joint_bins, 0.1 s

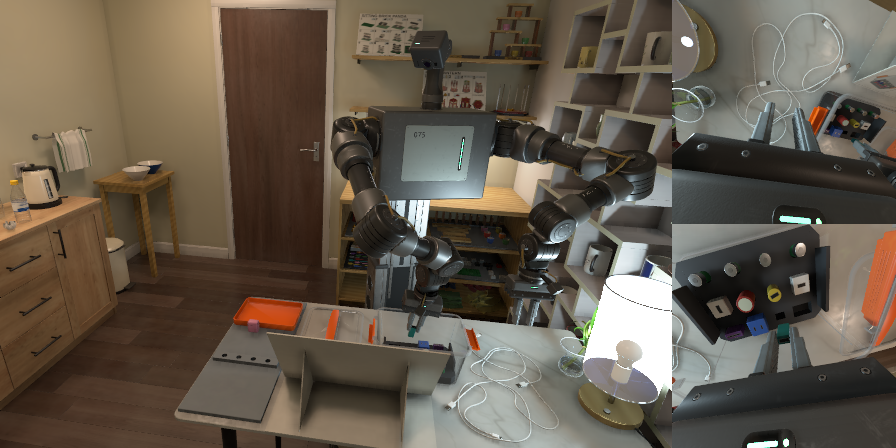R joints 67 2 -120 102 -68 -18 27, 282 -76 116, -18 -9 -98, -28 -95 14, 17. L joints 87 23 -118 112 -60 -17 -17, 448 158 233, 8 -5 -100, -23 -97 3, 26. Torso joints 922. Base. Camera 1248 -516 838, -92 18 -36, 18 98 3

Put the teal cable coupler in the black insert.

125 126 127 119 129 132 121 0 128 128 128 128 128 128 128 61 128 128 128 128
